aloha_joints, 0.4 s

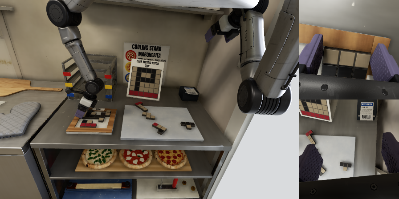R joints 11 2 -36 135 -158 94 -11, 364 37 471, 39 63 -67, 87 -49 5, 94. L joints -42 48 -39 85 11 -53 10, -121 456 39, -36 30 -88, 64 77 0, 75. Torso joints 726. Base. Camera -369 -271 516, 64 60 -47, 72 -69 9
[-0.726, 0.833, -0.686, 1.489, 0.197, -0.923, 0.171, 0.80, 0.186, 0.037, -0.632, 2.354, -2.751, 1.646, -0.201, 1.00, 0.726, 0.000, 0.000, 0.000]

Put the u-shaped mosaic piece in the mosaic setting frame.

[-0.727, 0.833, -0.686, 1.489, 0.196, -0.922, 0.172, 0.96, 0.186, 0.037, -0.632, 2.354, -2.751, 1.646, -0.201, 1.00, 0.726, 0.000, 0.000, 0.000]
